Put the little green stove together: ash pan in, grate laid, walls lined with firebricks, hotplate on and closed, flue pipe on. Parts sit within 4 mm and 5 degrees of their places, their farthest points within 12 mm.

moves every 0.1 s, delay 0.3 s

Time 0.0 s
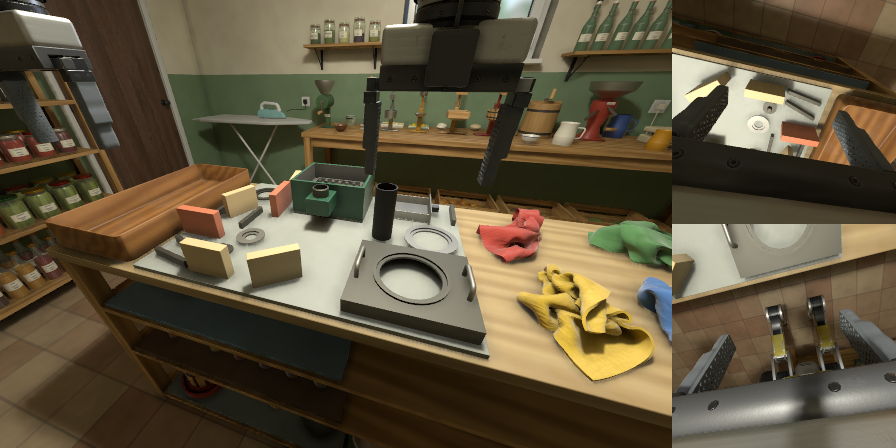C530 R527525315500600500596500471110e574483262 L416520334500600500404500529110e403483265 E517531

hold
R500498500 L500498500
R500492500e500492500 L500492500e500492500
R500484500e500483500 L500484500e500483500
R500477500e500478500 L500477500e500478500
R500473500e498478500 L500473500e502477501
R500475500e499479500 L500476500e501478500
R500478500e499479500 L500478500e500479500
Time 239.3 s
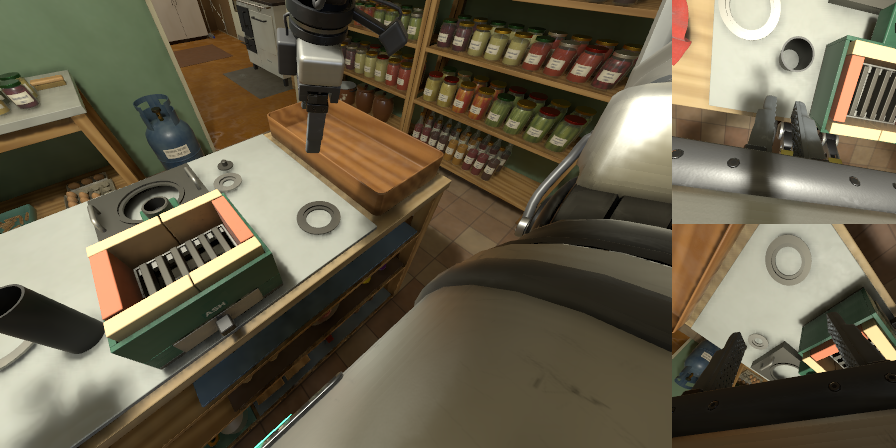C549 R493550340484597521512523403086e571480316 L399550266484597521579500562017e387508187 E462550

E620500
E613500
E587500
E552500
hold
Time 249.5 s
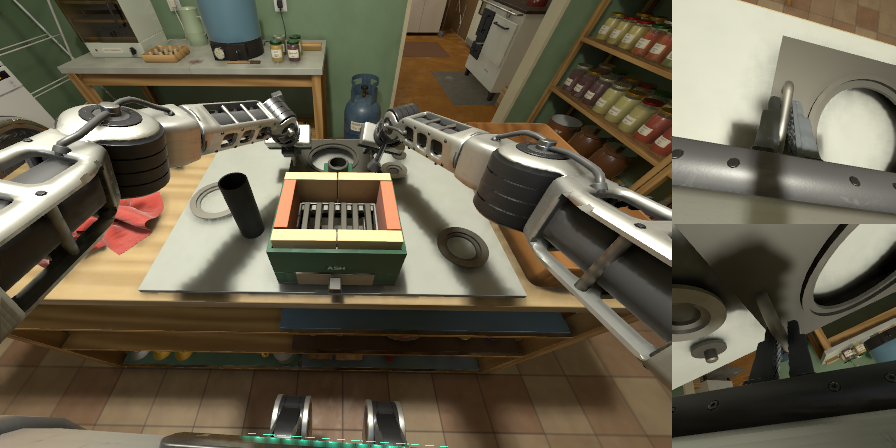C549 R527604406481574565403474501010e557547303 L474604407501577564600499499010e442541310 E503550

R500454499 L501454499
R500451499 L501451499
R500449497 L501448497
R499451493 L501450493
R500455484 L501454484
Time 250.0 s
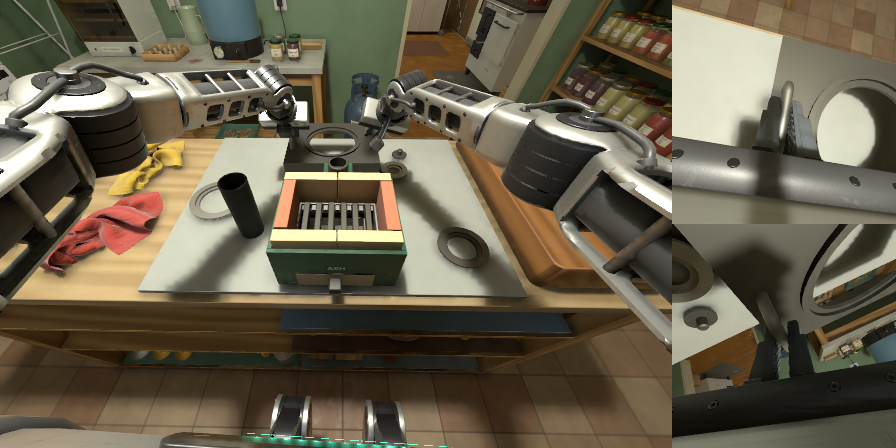C550 R526588406482575564403475502010e562540303 L474588407501577564600500499010e439533309 E503550

R500460474 L502459475
R501466466e537477491 L503465466e473474491
R501471461e536479489 L503470462e472476488
R501478457e534484487 L503477458e473479487
R500484455e531488486 L502484456e475484487
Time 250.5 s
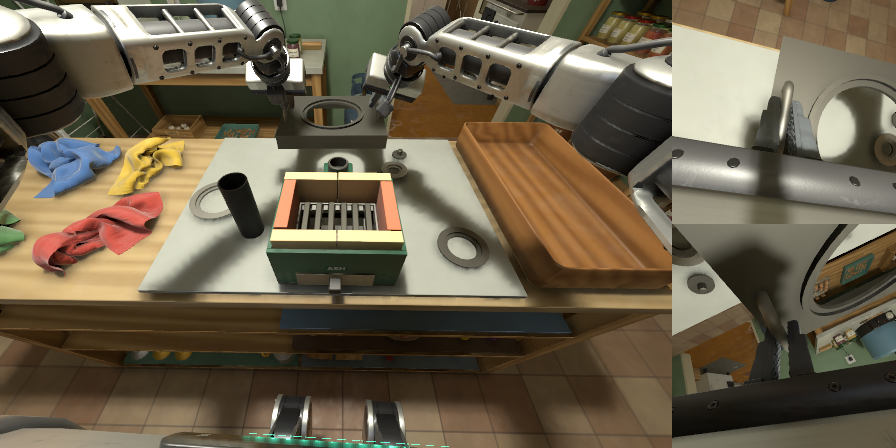C550 R527566398482574564403475502010e574528302 L474566399501577564600500499010e431520307 E503550

R500490454500500500500e529491486 L503490455e478488487
R501494453e526494485 L503494454500500499500e478491487
R501497453e524496485 L503497453e481492488
R501498453e522496486 L503497453e483493488
R501498453e520497486 L503497454e485494489
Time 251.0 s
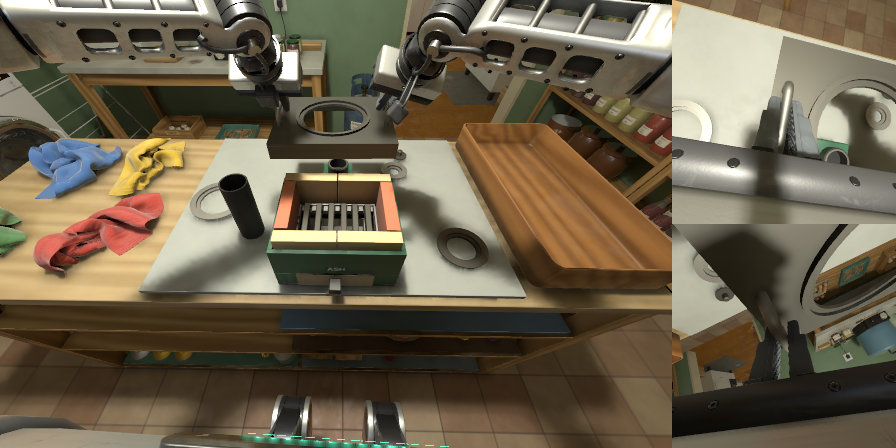C549 R528560378482574565403475502010e592520295 L475560380501577564600500499010e417511301 E503550

R501498453e518497487 L503497454501501499500e487495489
R501497454e516497487 L503497454e489495490
R501499454500500500500e514498488 L503499455e493497493
R501504459e511501491 L503503460e495498495
R500509466e508504493 L503509466e498501499
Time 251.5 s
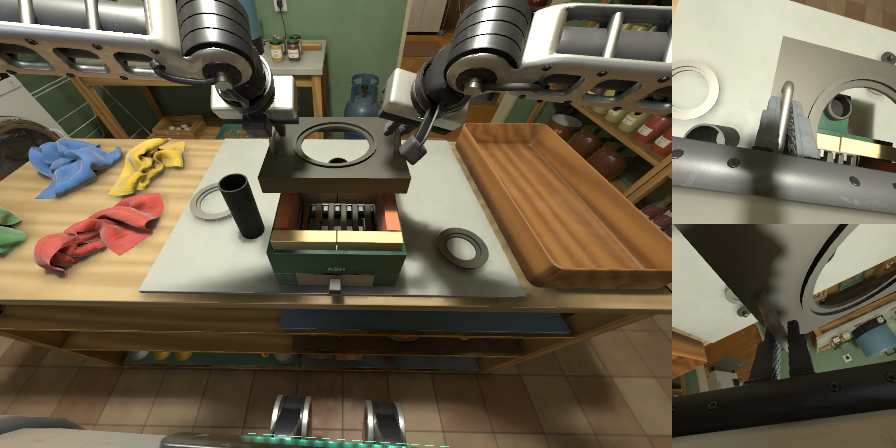C549 R529560354483574565403475503010e603519288 L476560356502577564600499498010e408508295 E503550

R500513474e506506496 L502512473e501504501
R499512480e504506498 L502511480e501504502
R499506488e502504499 L502506488e501501501
Re500502500
hold
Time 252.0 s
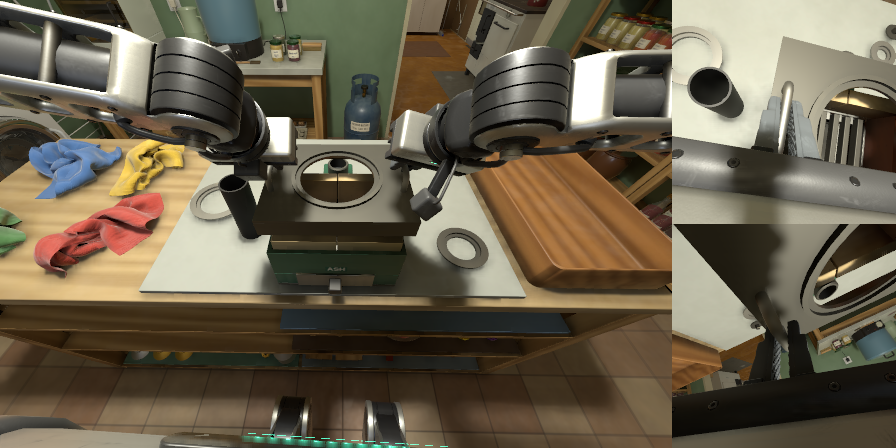C549 R529565334483574565403475503010e609520283 L476565335502577564600499498010e405508293 E503550

hold
R499506500501499501500 L501504500501500500500
R499514501502499502500e500509500 L501511500502500500500
R499518500e501510500 L501516499
R499515499e499507501 L502515499501500500500
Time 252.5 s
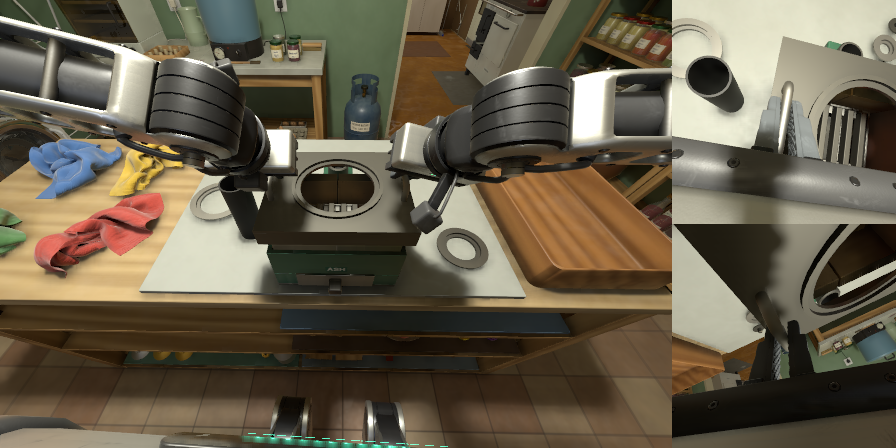C549 R530567332483575564403475503010e610521283 L476567334502577564600499498010e405508293 E503550

R499512498 L501512498
R498507499 L501507499
R498504498 L501504498
hold
hold
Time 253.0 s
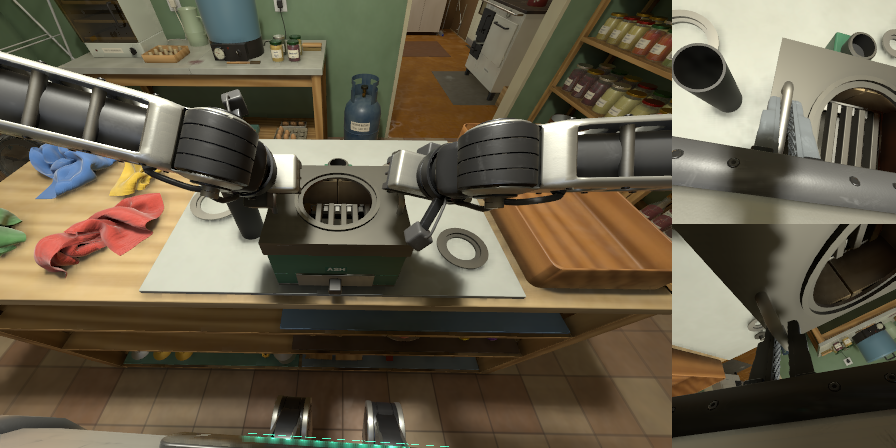C549 R530576333482574565404474503010e610526283 L476576334501576565600500498010e407513296 E503550

R498503500499499500524 L501503499499500500524
hold
hold
hold
R502497496 L500496496
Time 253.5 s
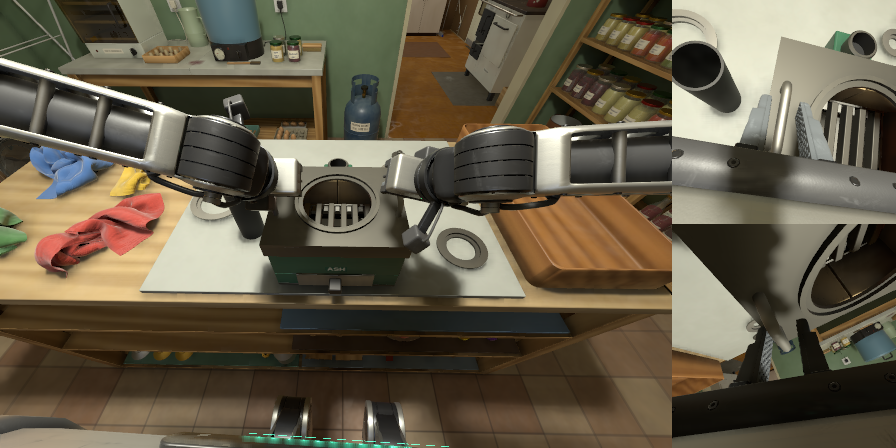C549 R529577333481573566404474502034e610527284 L477577334502576565600500498034e407514296 E503550

R503490490 L500488490
R506481483500501500500 L498482486499499499500
R509472476 L495481486498497498500
R513467473497503501500 L488482494496492494540
R519465473494505502500e516478477 L479486506492485489540e478497481
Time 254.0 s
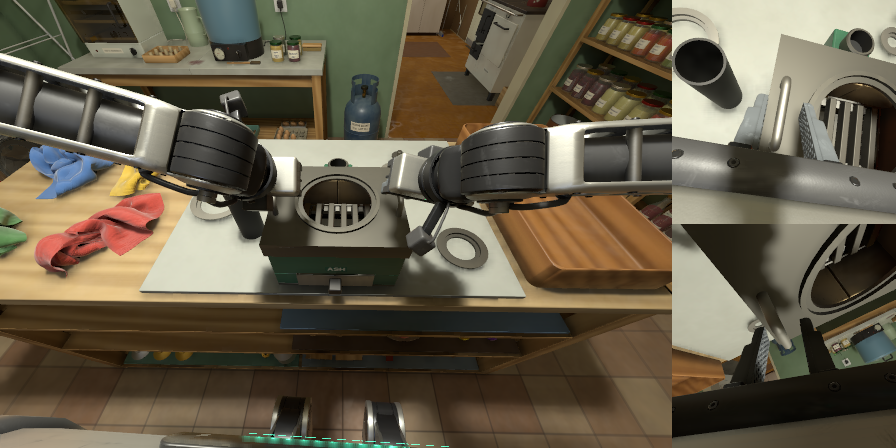C549 R530574330481573565403474502034e610526283 L477574331502576565600500498034e407513296 E503550

R527466479490509503500 L471490517488480486540
R536469486485514504500 L468493522487477485500
R541474494481518504500 L467495525486475485500
R543480501480521504500 L467497527486474486500
R542487506480522503500 L466497528487473488500
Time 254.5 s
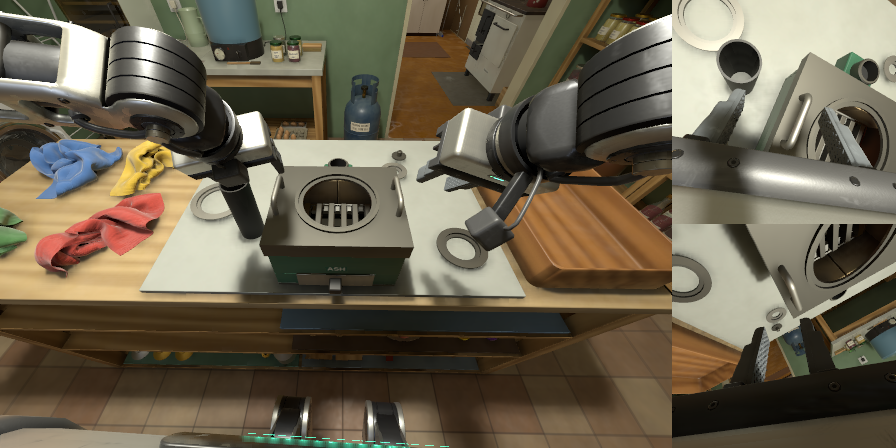C549 R540557318485579559405471515034e618517273 L467566334501584554596484523078e398511288 E503550

R541492507482522501500 L466497527487473490500
R534497506486519500500 L467498527487472491500
R523505504490513499500 L467499527487472492500
R512508502495507499500 L466504527487472494500e512499512
Re500498499 L466512527487471495500e516501516
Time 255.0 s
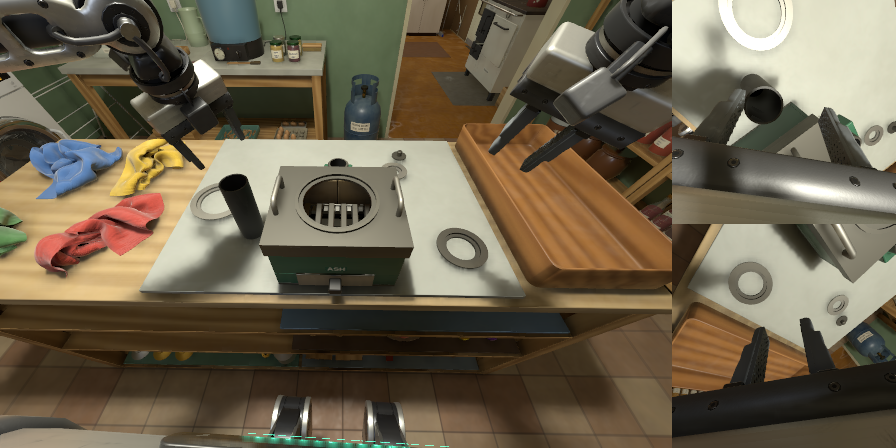C549 R562549319498595532421479558034e623515264 L449564348501595531567476570078e393514284 E503550

L469523525488473497500
R500499500500500500500 L473537521490477498500
L479547517492482499500
L485553512495487500500
L490554507497491501500
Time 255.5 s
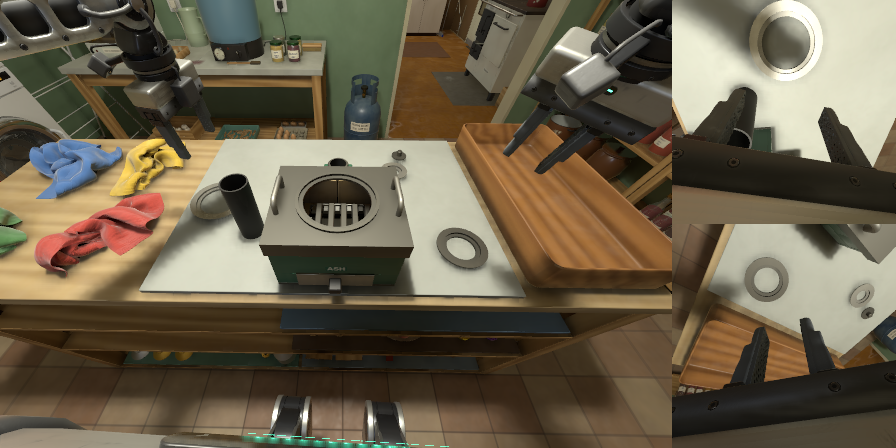C549 R567550319501597526427483566034e623515264 L433569360501600510525491596078e399516291 E503550

R500500500 L494553504498495501500
L497546503499498500500
L499535501500499500500
L500521500
R500500500
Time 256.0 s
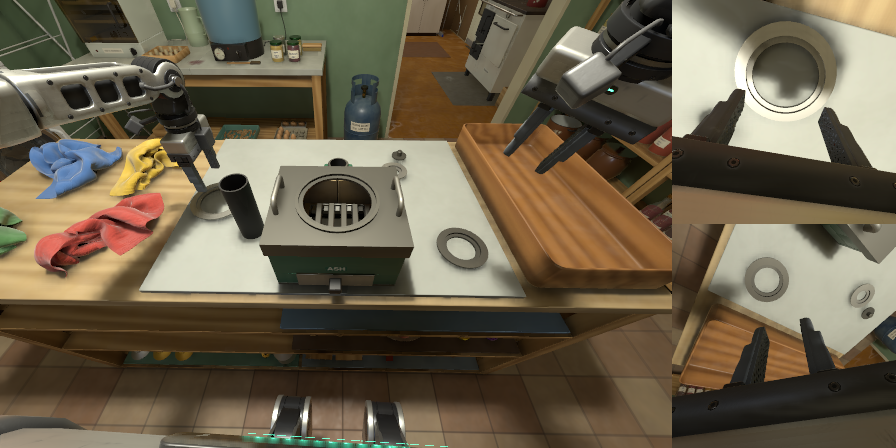C549 R567550319501597526427484566034e623515264 L426599366500600499502501600078e406529298 E503550

hold
hold
L499508500
L498517501501500500500
L498521501
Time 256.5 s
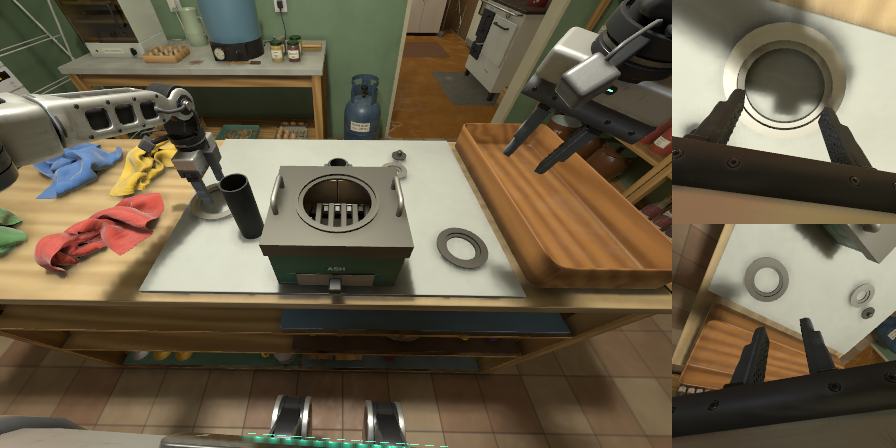C549 R567551319501597526427484566034e623515264 L426607366500600499502501600078e408534299 E503550

L498518500
L499511500
L500504500500501501518
hold
L500500500500502500500
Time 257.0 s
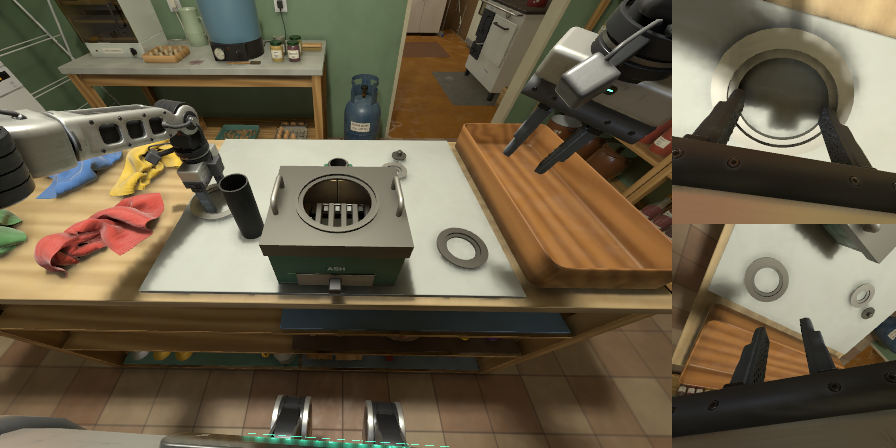C549 R567551319501597526427484566034e623515264 L425614367500600500502500600078e409537299 E503550

hold
L500500500500501500500
L500498500
L500495500
L500490500
L501486500
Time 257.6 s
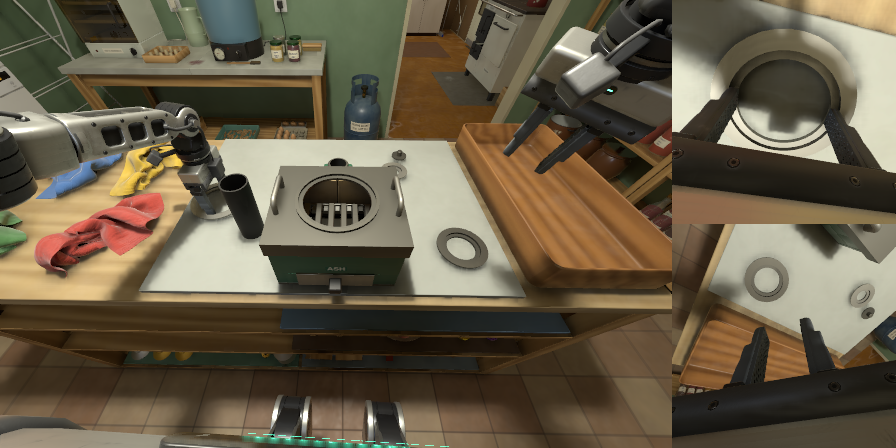C549 R567551319501597526427484566034e623515264 L425615366500600500504500600091e409538300 E503550

L501490500
hold
hold
L500489500
L501477500
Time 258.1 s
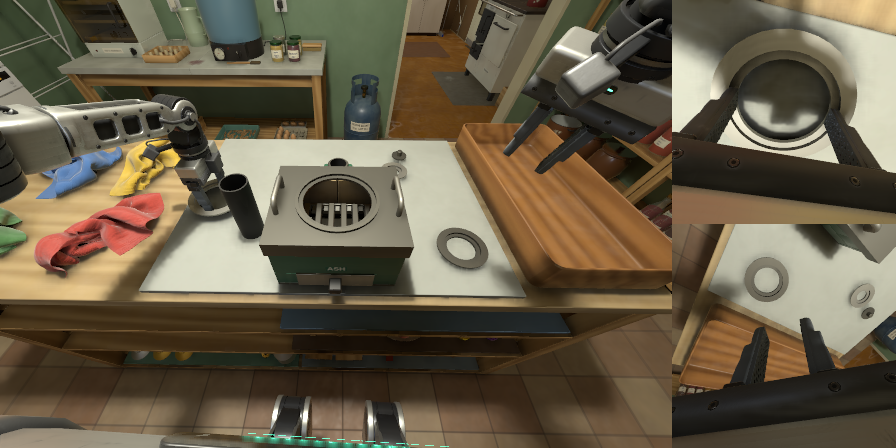C549 R567550319501597526427484566034e623515264 L425611366500600500504500600091e408536299 E503550

L502463499501501500500
L504454498500502500500
L507449496500503500500e495472496
L512449495500504500500e497473496
L517451492500506500500
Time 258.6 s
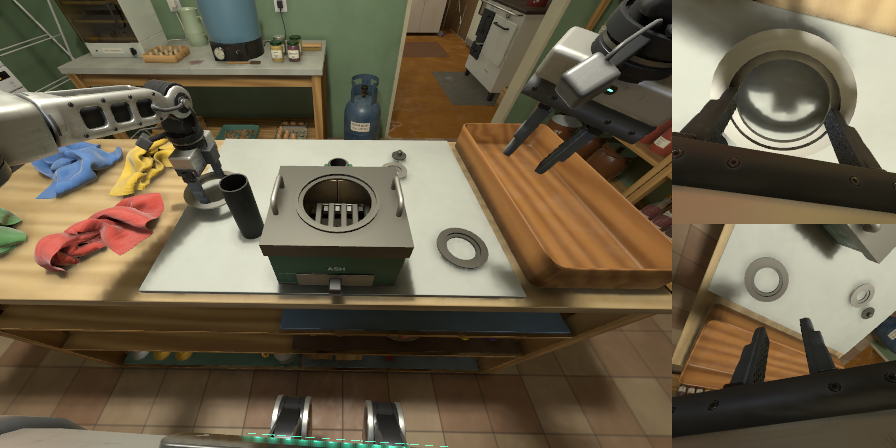C549 R567551319501597526427484566034e623515264 L425603366500600500505500600091e406532298 E503550

L524454489500509500500
L531461485500512500500
L538469483500514500500
L544480480500516500500
L547489479500517500500
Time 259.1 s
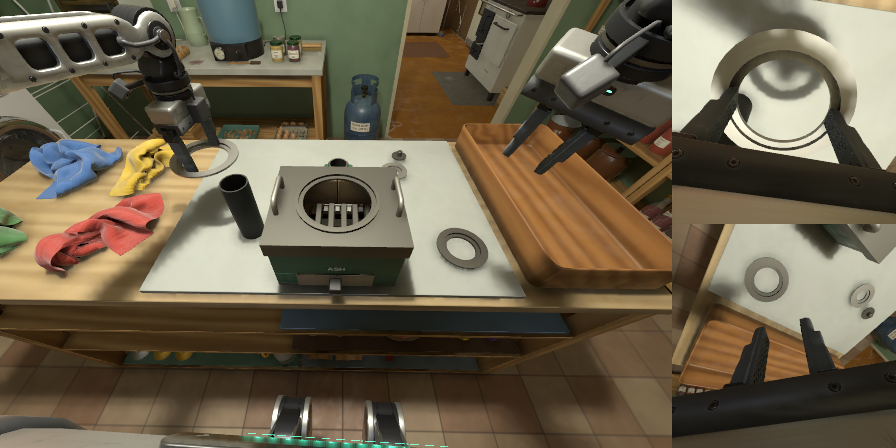C549 R567551319501597526427484566034e623515264 L433577363500600501515500599091e404519296 E503550

L547493478499518500500
L547494478499518500500
L548495478500518500500
L548495478500518499500e519492508
L548495478500518499500
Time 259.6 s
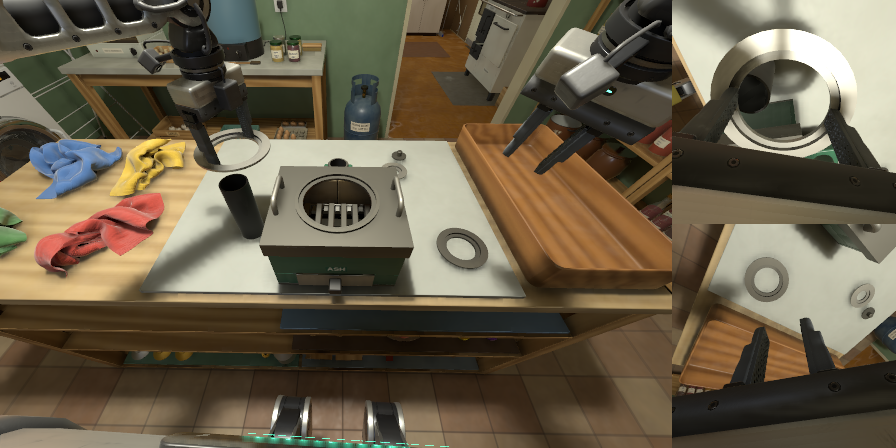C549 R567551319501597526427484566034e623515264 L453568353499600501540499592091e408514297 E503550

L548495478500518500500
L548497478500518500500
L547500478500517500500
L544507480500516500500
L538513483500514500500
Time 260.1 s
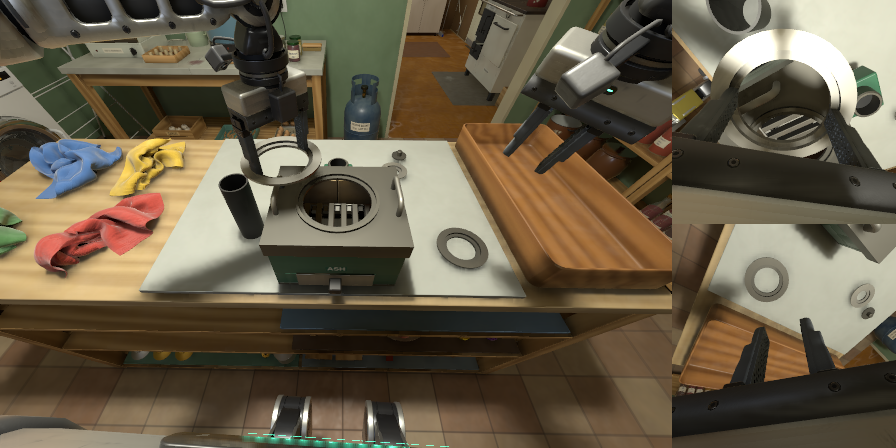C549 R567551319501597526427484566034e623515264 L481565340500600501571500570091e420511302 E503550

L525518488500509500500
L512517494500505499500
L503510498
hold
hold
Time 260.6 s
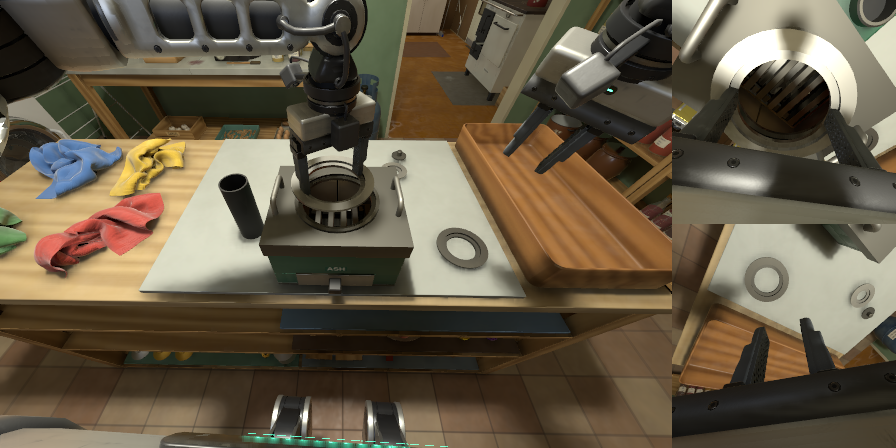C549 R567551319501597526427484566034e623515264 L501570331499600501587500550091e434512307 E503550

L501503501499500500500
L501508503498500500500
L501511502
L500511500
L499509500
